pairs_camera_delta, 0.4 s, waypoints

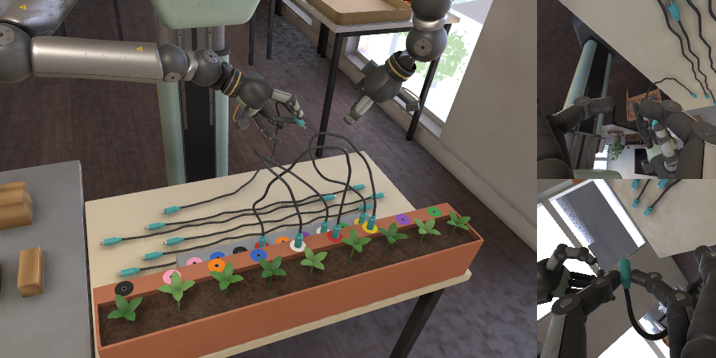R 60 -142 980, 84 40 35, -50 35 79, 7, tips 0 -14 144, 23 78 145, 0 11 146, -23 78 145. L 190 -150 992, -51 51 70, -41 57 -71, 24, tips 0 22 129, 23 -103 129, 0 -20 131, -23 -103 129. Base. Camera 711, 7 -76 -64

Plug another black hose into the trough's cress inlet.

R: position x=-35 y=+8 z=-47 rotation rx=+13.7 ry=+9.3 rz=+16.7 grip=-7 thumb thumb_x=+0 thumb_y=+28 thumb_z=-16 index index_x=+0 index_y=+0 index_z=+0 middle middle_x=+0 middle_y=-41 middle_z=-28 ring ring_x=+0 ring_y=-1 ring_z=+0 | L: position x=+5 y=+2 z=-12 rotation rx=+1.4 ry=-15.7 rz=-13.6 grip=-1 thumb thumb_x=+0 thumb_y=+0 thumb_z=+0 index index_x=+0 index_y=+1 index_z=+0 middle middle_x=+0 middle_y=+0 middle_z=+0 ring ring_x=+0 ring_y=+1 ring_z=+0 | base forward=+0 left=+0 turn_left=+0.0
